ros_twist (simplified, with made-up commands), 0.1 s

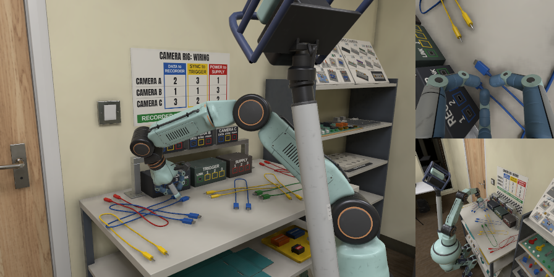R 494 207 888, 11 -55 -83, -15 82 -56, 17, tips 0 -17 133, 15 8 133, -14 8 132. Base. Camera -403 773 1296, 77 -61 -20, -62 -79 0

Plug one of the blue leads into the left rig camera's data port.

twist: {linear: {x: -0.002, y: -0.058, z: -0.069}, angular: {x: 0.00, y: 0.00, z: 0.00}}
gripper: {position: 0.018}
thumb: {thumb_x: 0.000, thumb_y: 0.000, thumb_z: 0.000}
index: {index_x: 0.000, index_y: 0.000, index_z: 0.000}
middle: {middle_x: 0.000, middle_y: 0.000, middle_z: 0.000}
cmd_vel: {linear: {x: 0.000, y: 0.000}, angular: {z: 0.00}}
